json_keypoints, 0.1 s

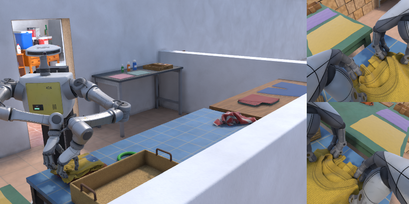R 554 188 69, -5 30 -95, 84 -50 -21, 40, tips 14 22 134, 25 79 135, 7 79 136, -12 79 131. L 640 265 76, -30 7 -95, -47 86 21, 40, tips 14 -23 134, 25 -79 135, 7 -79 135, -11 -79 131. Base. Camera 1992 668 810, -96 1 -28, 2 100 -3
{"right": {"points": [560.6, 151.3, 183.4, 529.1, 202.8, 75.4, 579.8, 172.4, 63.0], "thumb": [13.9, 22.3, 134.0], "index": [24.6, 78.7, 135.2], "middle": [6.6, 79.0, 135.7], "ring": [-11.7, 79.3, 131.1]}, "left": {"points": [675.9, 257.5, 190.1, 625.5, 291.2, 82.2, 654.0, 239.6, 69.6], "thumb": [14.0, -22.5, 133.7], "index": [25.2, -79.1, 135.3], "middle": [6.6, -79.0, 134.9], "ring": [-11.3, -79.1, 131.4]}, "base": [0.0, 0.0, 0.000]}

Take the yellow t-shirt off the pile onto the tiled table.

{"right": {"points": [559.6, 152.4, 174.5, 528.1, 203.9, 66.4, 578.8, 173.5, 54.0], "thumb": [13.9, 22.2, 133.9], "index": [24.6, 78.8, 135.2], "ring": [-11.6, 79.0, 131.8]}, "left": {"points": [674.9, 258.5, 182.3, 624.4, 290.9, 74.2, 652.3, 240.3, 62.1], "thumb": [13.9, -25.1, 133.7], "index": [24.7, -77.6, 135.3], "middle": [6.7, -79.1, 134.8], "ring": [-11.3, -76.6, 131.3]}, "base": [0.1, -0.1, 0.000]}
